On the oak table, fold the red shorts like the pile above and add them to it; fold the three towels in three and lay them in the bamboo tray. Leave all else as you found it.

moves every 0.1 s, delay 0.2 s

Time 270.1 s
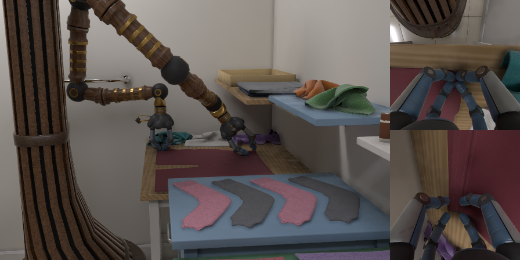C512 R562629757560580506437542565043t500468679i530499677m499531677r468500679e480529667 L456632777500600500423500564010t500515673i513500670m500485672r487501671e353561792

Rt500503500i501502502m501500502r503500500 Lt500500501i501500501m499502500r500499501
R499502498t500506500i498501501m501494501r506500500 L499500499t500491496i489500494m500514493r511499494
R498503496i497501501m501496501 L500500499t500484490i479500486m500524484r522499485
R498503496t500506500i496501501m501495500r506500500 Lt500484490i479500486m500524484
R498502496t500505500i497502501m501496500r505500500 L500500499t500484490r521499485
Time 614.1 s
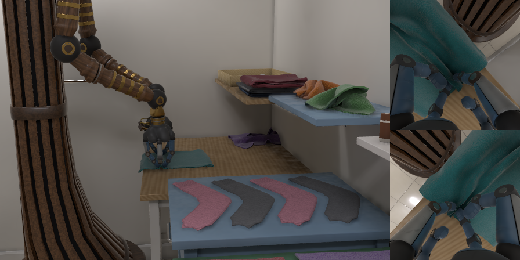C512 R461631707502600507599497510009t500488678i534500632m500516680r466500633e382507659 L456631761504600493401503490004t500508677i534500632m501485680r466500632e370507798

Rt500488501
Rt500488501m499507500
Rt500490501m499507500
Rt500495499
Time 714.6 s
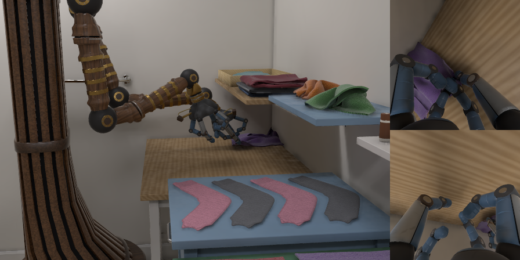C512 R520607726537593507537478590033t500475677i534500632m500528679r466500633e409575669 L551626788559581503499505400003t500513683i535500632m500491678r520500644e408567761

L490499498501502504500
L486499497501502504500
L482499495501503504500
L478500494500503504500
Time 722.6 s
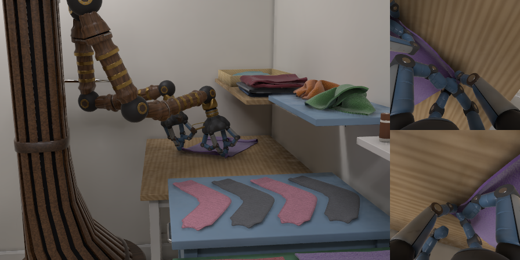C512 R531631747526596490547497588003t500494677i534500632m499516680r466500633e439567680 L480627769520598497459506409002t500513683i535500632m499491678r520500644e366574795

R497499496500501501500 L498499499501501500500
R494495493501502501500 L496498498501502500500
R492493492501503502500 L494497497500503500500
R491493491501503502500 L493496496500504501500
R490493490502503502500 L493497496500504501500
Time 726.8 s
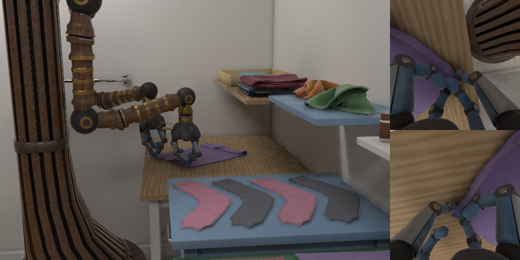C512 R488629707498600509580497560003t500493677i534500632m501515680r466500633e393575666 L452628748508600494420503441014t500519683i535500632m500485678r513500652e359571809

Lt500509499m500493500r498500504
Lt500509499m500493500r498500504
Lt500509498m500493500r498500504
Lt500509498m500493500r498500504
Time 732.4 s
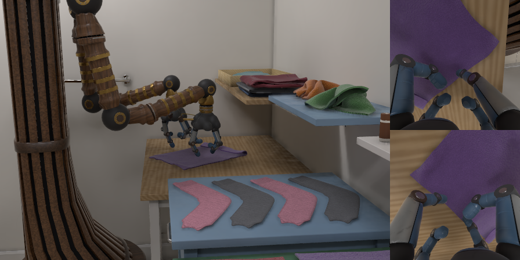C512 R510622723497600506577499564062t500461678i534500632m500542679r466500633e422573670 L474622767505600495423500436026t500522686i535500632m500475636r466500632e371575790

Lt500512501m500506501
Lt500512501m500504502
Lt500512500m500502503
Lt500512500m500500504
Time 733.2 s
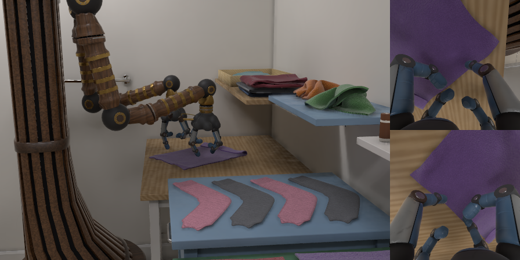C512 R510622723497600506577499564062t500461678i534500632m500542679r466500633e422573670 L474622767505600495423500436047t500550688i535500632m500483642r466500632e371575790

Lt500499498m500494507
Lt500495498m500493507
Lt500494498m500496506
Lt500493498m500497505
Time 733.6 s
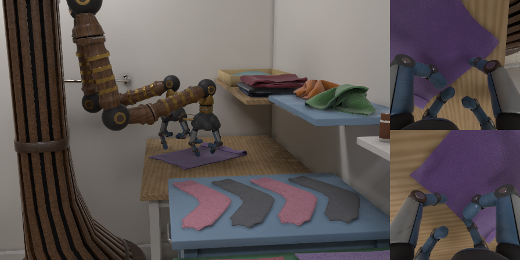C512 R510622723497600506577499564062t500461678i534500632m500542679r466500633e422573670 L474622767505600495423500436055t500557686i535500632m500483648r466500632e371575790

Lt500494498m500498505
Lt500494497m500498504
Lt500495497m500498504
Lt500495497m500498504
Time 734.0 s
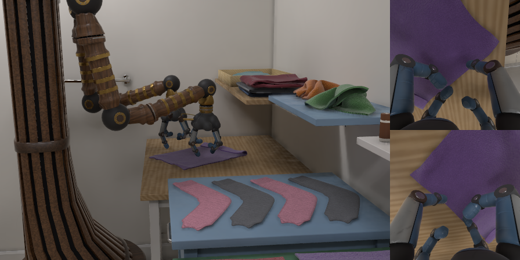C512 R510622723497600506577499564062t500461678i534500632m500542679r466500633e422573670 L474622767505600495423500436051t500549683i535500632m500479654r466500632e371575790

Lt500494497m500497504
Lt500494497m500497504
Lm500497504
R499501499 L499501499m500498504
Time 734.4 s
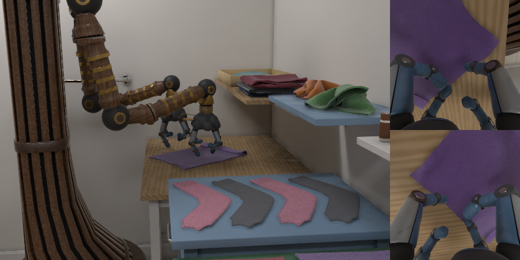C512 R510622723497600506577499564062t500461678i534500632m500542679r466500633e422573670 L474622767505600495423500436046t500542679i535500632m500476659r466500632e371575790

R499502499 L499502499m500498504
R500503500 L499503500m500497504
R500504500 L499504500m500497504
R499504500 L499505500m500497504
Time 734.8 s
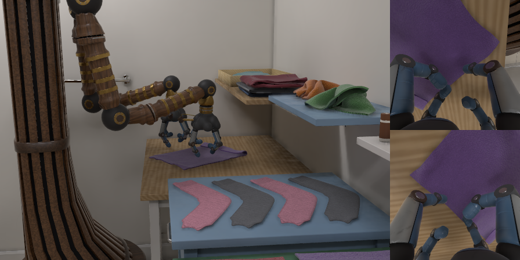C512 R509623723497600506577499564062t500461678i534500632m500542679r466500633e422573670 L474623766505600495423500436046t500539677i535500632m500473664r466500632e371575790

R499504500 L499505499m500497504
R499505500 L499504499m500496504
R499505500 L499504499m500496504
R499505500 L499505499m500496504
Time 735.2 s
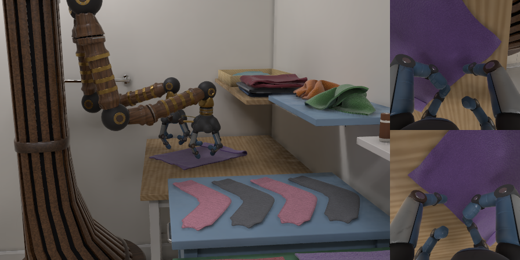C512 R510625723497600506577499564062t500461678i534500632m500542679r466500633e421573670 L474625766505600495423500436051t500539677i535500632m500469669r466500632e371575791

R500504500 L499505499m500496503
R500504499 L499504500m500496503
R499503499 L498504500m500496503
R499503500 L498503499m500496503
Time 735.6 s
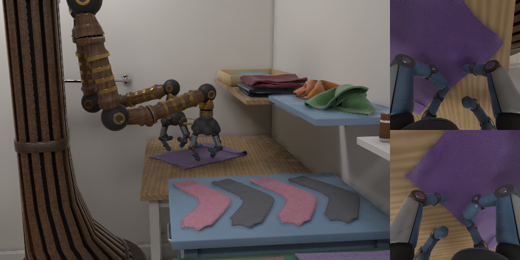C512 R510628723497600506577499564062t500461678i534500632m500542679r466500633e421573670 L474628766505600495423500436055t500539677i535500632m500464674r466500632e370575791

R499503500 L499503499m500496503
hold
hold
Lm500499501
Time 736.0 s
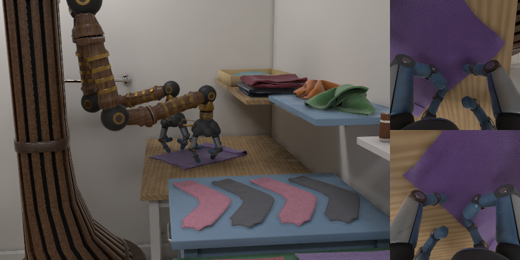C512 R510629723497600506577499564062t500461678i534500632m500542679r466500633e421573670 L474629766505600495423500436060t500539677i535500632m500459678r466500632e370575792

L499499500
hold
R499501500 L499501500
R499503500 L499504500
R499504500 L499505500
R500503500 L499504500
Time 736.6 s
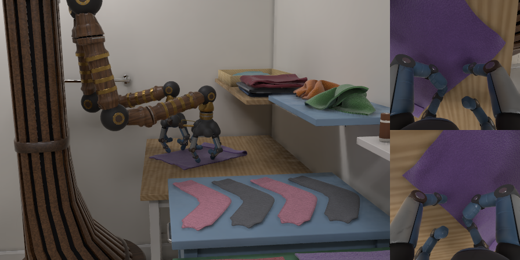C512 R510630723497600506577499564062t500461678i534500632m500542679r466500633e421573670 L474630766505600495423500436062t500539677i535500632m500458679r466500632e370575792

R500502500 L499502500
hold
hold
Lt500488500m500506501
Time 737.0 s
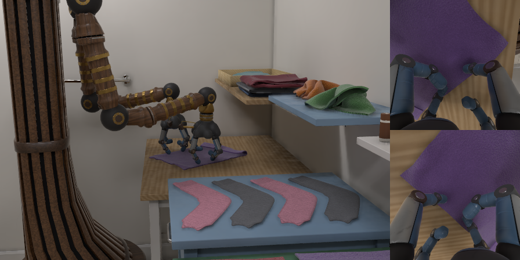C512 R510631723497600506577499564061t500461677i534500632m500542679r466500633e421573670 L474631766505600495423501436062t500539677i535500632m500458679r466500632e370575792

hold
Lm500507501
Lm500509499
hold
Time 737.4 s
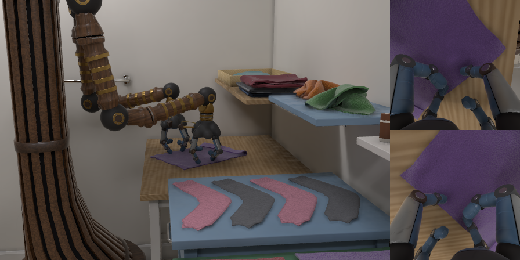C512 R510631723497600506577499564061t500461677i534500632m500542679r466500633e421573670 L474631766505600495423501436046t500528678i535500632m500463680r466500632e370575792

hold
hold
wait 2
Rt500512500m500494501
hold
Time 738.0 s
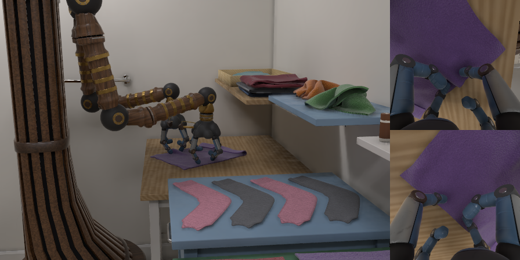C512 R510631723497600506577499564061t500461677i534500632m500542679r466500633e421573670 L474631766505600495423501436039t500527677i535500632m500469679r466500632e370575792

Rm500493501
Rt500503500m500492500
Rm500493499
hold
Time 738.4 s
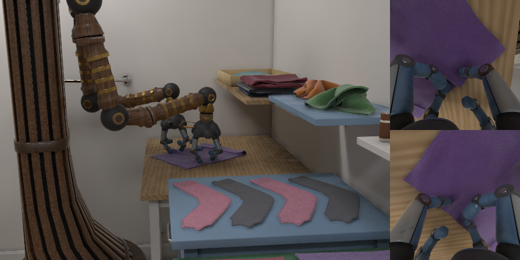C512 R510631724497600506577498564046t500472678i534500632m500537680r466500633e421573670 L474631766505600495423501436038t500527677i535500632m500469679r466500632e370575792

hold
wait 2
Rt500488500m500507500
hold
Rm500508500
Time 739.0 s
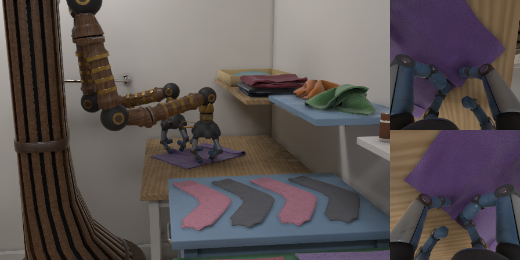C512 R510631724497600506577498564039t500473677i534500632m500531679r466500633e421573670 L474631766505600495423501436038t500527677i535500632m500469679r466500632e370575792

Rt500496500m500508501
hold
hold
hold
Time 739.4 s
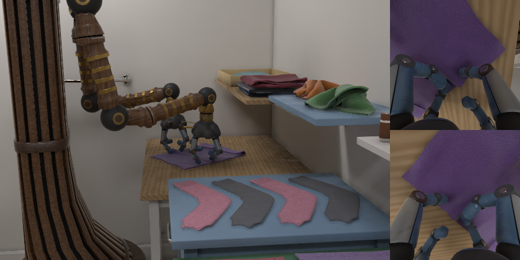C512 R510631723497600506577499564056t500462677i534500632m500538678r466500633e421573670 L474631766505600495423501436038t500527677i535500632m500469679r466500632e370575792

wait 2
R499498499
R499495499
R499494500
R499494500
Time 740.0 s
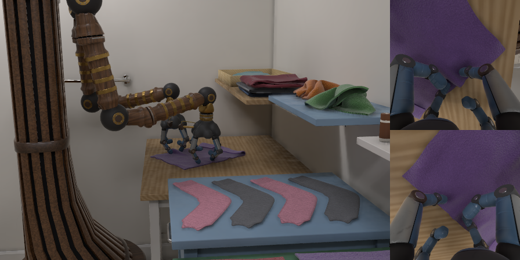C512 R510630723497600506577499564060t500461677i534500632m500541679r466500633e421573670 L474631766505600495423501436038t500527677i535500632m500469679r466500632e370575792

hold
hold
hold
Lt500494504m500507500
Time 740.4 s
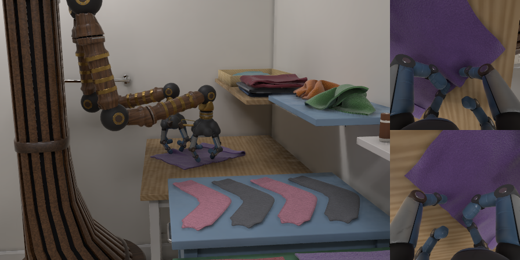C512 R510629723497600506577499564061t500461677i534500632m500541679r466500633e421573670 L474631766505600495423501436038t500527677i535500632m500469679r466500632e370575792

hold
Lt500494503
Lt500488498m500507500
R500499500 Lt500485495m500507500
Lt500485494m500507500
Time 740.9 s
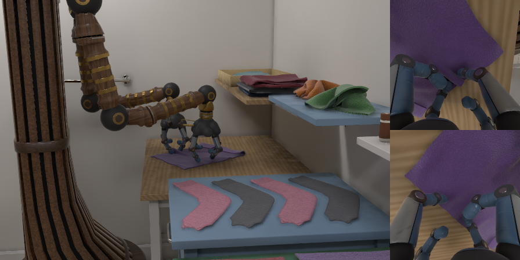C512 R510629723497600506577499564061t500461677i534500632m500541679r466500633e421573670 L474631766505600495423500436025t500521681i535500632m500475679r466500632e370575792

Lm500507500
hold
Lm500508499
Lm500509497
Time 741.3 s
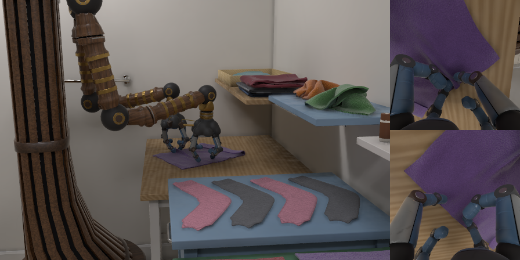C512 R510629723497600506577499564061t500461677i534500632m500541679r466500633e421573670 L474631766505600495423500436009t500508677i535500632m500479680r466500632e370575792

Lm500510496
Lm500511495
Lm500511495
Lm500511495
Rt500507500m500493500 Lm500511495
Rt500511501m500494501
Rt500512500m500494501 Lm500512495
Rt500508500m500493500
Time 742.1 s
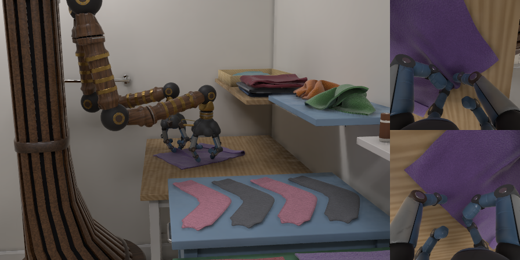C512 R510629723497600506577499564055t500465677i534500632m500539679r466500633e421573670 L474631766505600495423501436004t500506676i535500632m500483681r466500632e370575792

Rm500492499
Rm500493499
hold
hold
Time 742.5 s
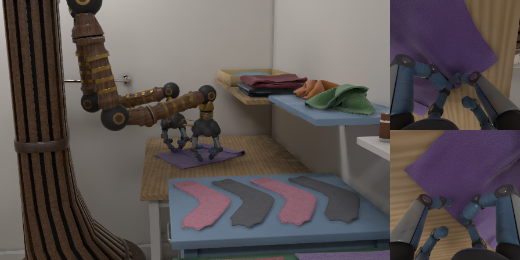C512 R510629723497600506577499564036t500475677i534500632m500530679r466500633e421573670 L474631766505600495423501436004t500507677i535500632m500483681r466500632e370575792

hold
hold
R496501498
R493503496
R494504497
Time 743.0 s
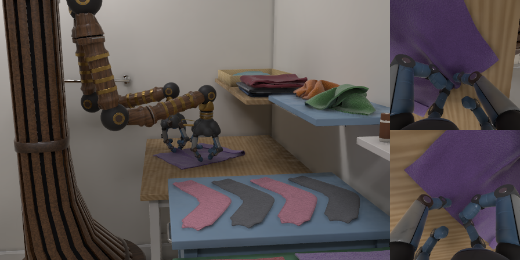C512 R510629723497600506577499564033t500475677i534500632m500528679r466500633e420573670 L474631766505600495423501436004t500507677i535500632m500483681r466500632e370575792

R497504499
R499503500
R500502500
hold
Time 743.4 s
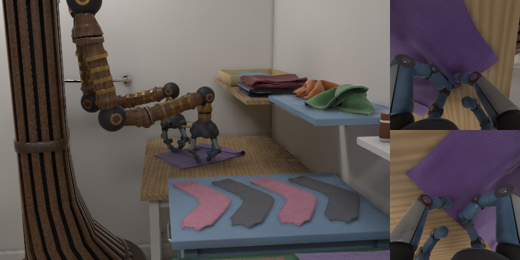C512 R508631722497600506577499564033t500475677i534500632m500528679r466500633e419574669 L474631766505600495423501436004t500507677i535500632m500483681r466500632e370575792

hold
Rt500508500m499493500
hold
hold
Rt500502500
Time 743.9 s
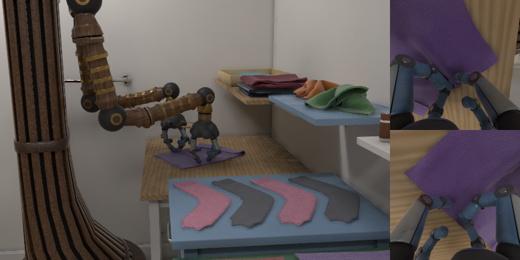C512 R508631722497600506577498564026t500479678i534500632m500525679r466500633e419574669 L474631766505600495423501436004t500507677i535500632m500483681r466500632e370575792

hold
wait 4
Rt500511499m500493500
hold
Rt500512497
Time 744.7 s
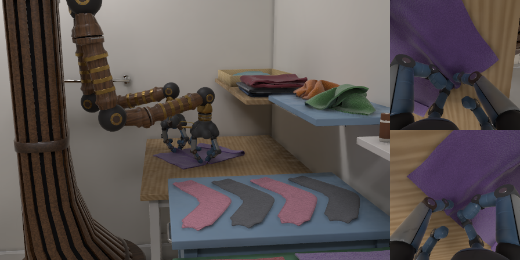C512 R508631722497600506577498564016t500484678i534500632m500520679r466500633e419574669 L474631766505600495423501436004t500507677i535500632m500483681r466500632e370575792

Rt500506498m500493499
Rm500492498
Rt500503498m500491497
Rm500490496
R498502499
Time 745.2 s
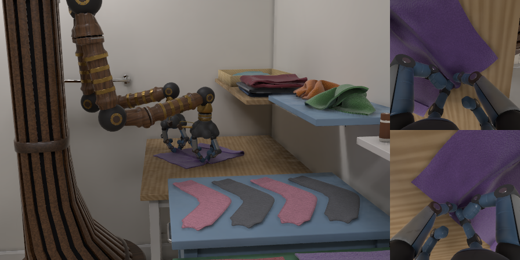C512 R508631722497600506577498564002t500493677i534500632m500514680r466500633e419574669 L474631766505600495423501436004t500507677i535500632m500483681r466500632e370575792

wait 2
R498500499 L499500499
R498497499 L499498499
R499495500 L499495500
R499493500 L499493500
R499492500 L499492500
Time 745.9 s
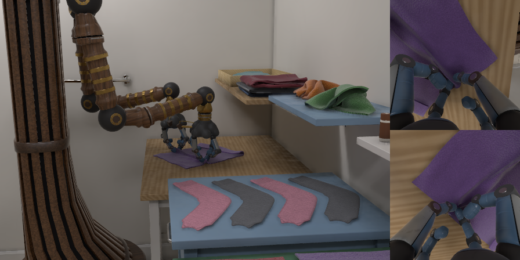C512 R508630722497600506577498564001t500492677i534500632m500513680r466500633e419574669 L474630766505600495423501436004t500507677i535500632m500483681r466500632e370575792

R499492500 L499492500
R500493500 L500493500
R500494499 L500494499
hold
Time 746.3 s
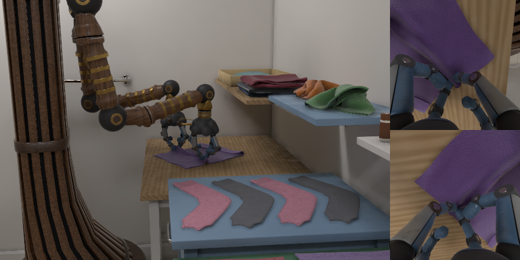C512 R508627722497600506577498564001t500492677i534500632m500512680r466500633e419574670 L474627766505600495423500436004t500507677i535500632m500483681r466500632e370575791

hold
hold
R499499500t500491502m500507501
Rt500488503 L499499500
Rt500488502
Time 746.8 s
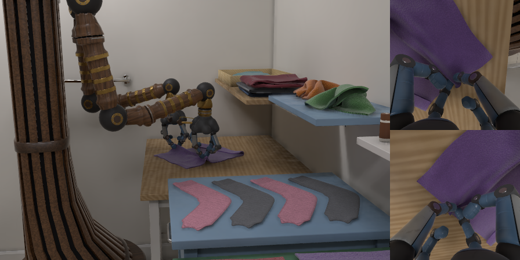C512 R508626722497600506577499564001t500492677i534500632m500512680r466500633e420574670 L474626766505600495423500436004t500507677i535500632m500483681r466500632e370575791

Rt500488502m500507500
Rt500488501m500507500
Rt500488501m500507500
Rt500488500m500507500
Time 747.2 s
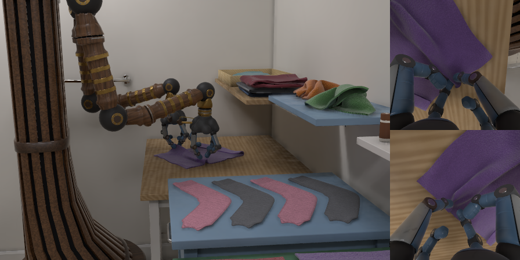C512 R508626722497600506577499564024t500477680i534500632m500520680r466500633e420574670 L474626766505600495423500436004t500507677i535500632m500483681r466500632e370575791

Rt500491500m500507500
Rt500496498m500507500
Rt500501497m500507499
Rt500503497m500507499
